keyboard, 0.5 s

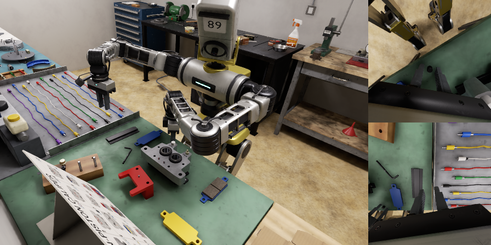R -311 516 868, 0 100 0, -87 0 50, 24. L -12 647 819, 0 100 0, 4 0 -100, 28. Base. Camera 664, 3 56 83, 100 -6 0

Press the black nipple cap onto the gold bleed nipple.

L> x20
